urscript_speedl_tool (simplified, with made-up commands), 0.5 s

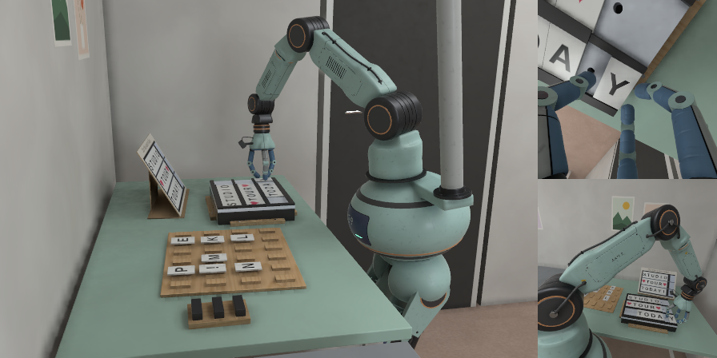R -21 474 1831, 3 99 -12, -18 13 98, 42, tips 0 -49 147, 16 9 147, -16 10 146. Base. Camera 541, 0 26 97, 100 0 0

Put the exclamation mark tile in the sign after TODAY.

speedl(in_tool([0.001, -0.101, 0.013, 0.00, 0.00, 0.00]), a=5)
rq_move(180)
set_thumb([0.000, 0.000, 0.000])
set_index([0.000, 0.000, 0.000])
set_middle([0.000, 0.000, 0.000])
set_base([0.000, 0.000, 0.000])
